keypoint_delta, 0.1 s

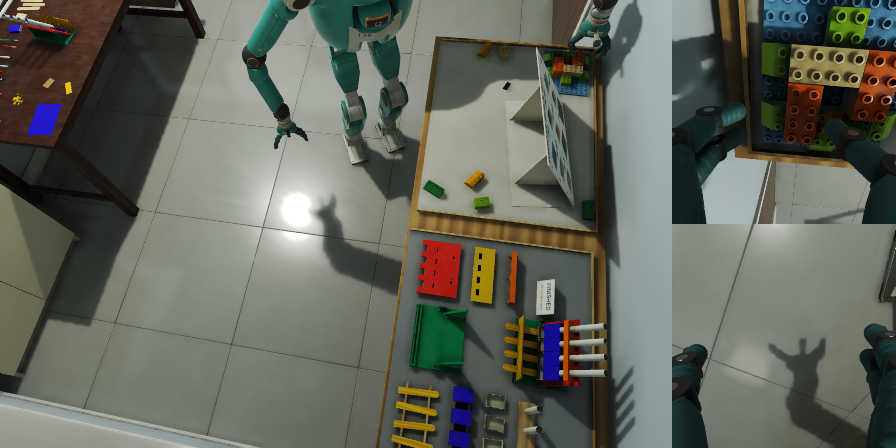R -414 1964 1309, -1 100 0, 95 1 30, 126, tips 0 -75 146, 12 74 147, -12 74 147. L 733 1441 1259, 8 100 -2, -98 8 19, 65, tips 0 43 145, 12 -39 147, -12 -39 146. Base. Camera 2304, -9 91 41, 99 10 0

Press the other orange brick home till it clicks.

R500500500i500500500m500500500 L506498498526504494516491496t500499500i500500500m500500500 B500500500
